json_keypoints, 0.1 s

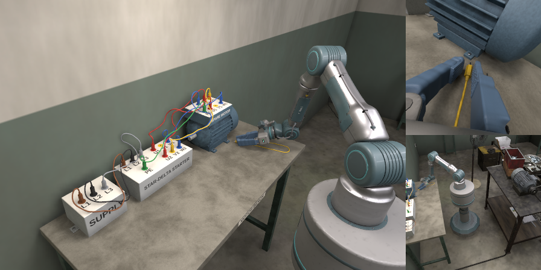R 644 -57 19, 68 63 -39, 68 -73 1, 20. Base. Camera -196 765 731, 70 -50 -52, -56 -83 4
{"arm": {"points": [562.4, -131.6, 65.0, 630.1, -41.9, 18.5, 657.5, -71.4, 19.0]}, "base": [0.0, 0.0, 0.000]}

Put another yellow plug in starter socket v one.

{"arm": {"points": [560.9, -131.3, 64.3, 636.1, -49.9, 17.1, 649.7, -64.8, 17.4]}, "base": [-0.1, -0.1, 0.000]}
